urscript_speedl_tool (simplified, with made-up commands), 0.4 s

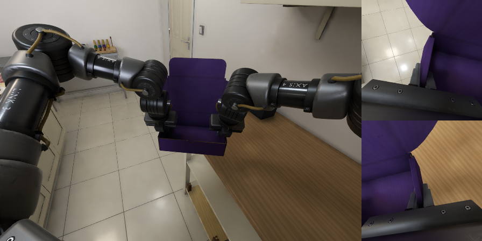R 163 431 481, 6 89 45, 99 0 -12, 9. L -65 431 509, 5 89 45, 99 0 -12, 9. Base. Head 23 37. Camera 596, 0 61 80, 100 0 0

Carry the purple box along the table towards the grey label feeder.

right: speedl(in_tool([0.044, 0.000, -0.085, 0.00, 0.00, 0.00]), a=5)
right: rq_move(240)
left: speedl(in_tool([0.042, 0.001, -0.086, 0.00, 0.00, 0.00]), a=5)
left: rq_move(240)
set_base([0.000, 0.000, 0.000])
set_head([0.00, 0.00])
